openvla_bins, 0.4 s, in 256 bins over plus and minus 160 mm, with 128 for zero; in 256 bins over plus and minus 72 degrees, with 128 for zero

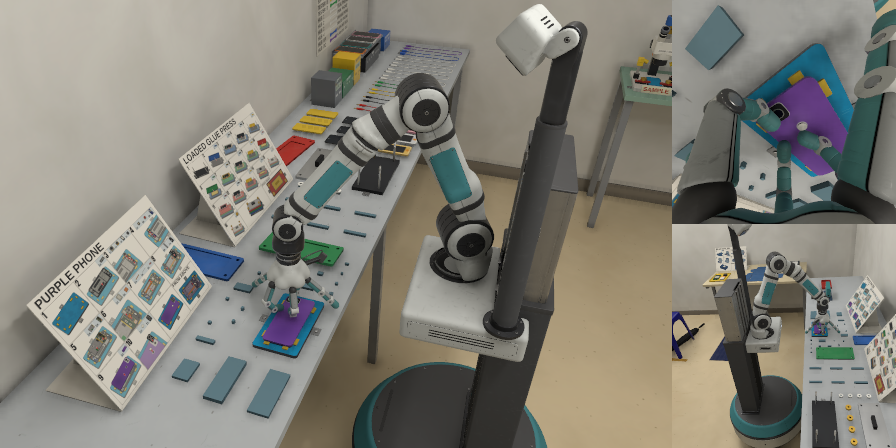R -120 211 1479, -4 85 53, -34 49 -80, 29, tips 0 -20 128, 112 -36 129, 15 19 131, -13 19 132, -113 -36 129. Base. Camera 1033, 1 -82 -57

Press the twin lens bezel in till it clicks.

127 114 118 128 128 128 55 128 126 131 128 128 128 128 128 128 127 128 129 128 128 128 128 128 128
